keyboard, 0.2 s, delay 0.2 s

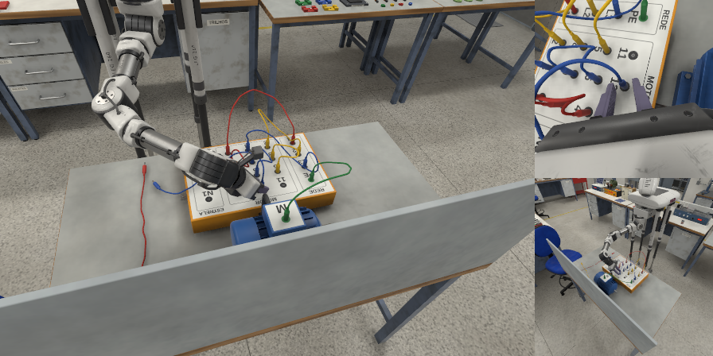R 11 662 569, 51 75 43, 66 -1 -75, 30. Base. Camera 746, 4 74 67, 100 -5 0

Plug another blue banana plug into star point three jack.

> a1 r4 e7
